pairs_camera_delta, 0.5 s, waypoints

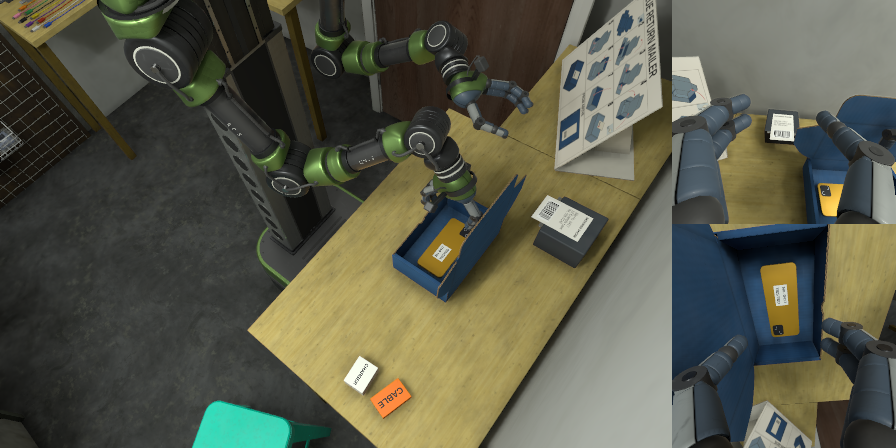R 252 -25 1041, 13 49 86, -75 -52 41, 79, tips 0 -49 146, 12 48 146, -12 47 146. L 374 -224 998, 77 61 -20, -64 70 -31, 70, tips 0 44 146, 12 -43 147, -12 -43 147. Base. Camera 1913, -14 -50 -86

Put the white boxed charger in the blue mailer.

R: position x=-139 y=+96 z=-21 rotation rx=+4.5 ry=+16.8 rz=+29.0 grip=+32 thumb thumb_x=+0 thumb_y=-15 thumb_z=+0 index index_x=+0 index_y=+15 index_z=+0 middle middle_x=+0 middle_y=+15 middle_z=+0 | L: position x=-1 y=+0 z=-1 rotation rx=+0.0 ry=+0.0 rz=+0.0 grip=+1 thumb thumb_x=+0 thumb_y=+0 thumb_z=+0 index index_x=+0 index_y=+0 index_z=+0 middle middle_x=+0 middle_y=+0 middle_z=+0 | base forward=+0 left=+0 turn_left=+0.0
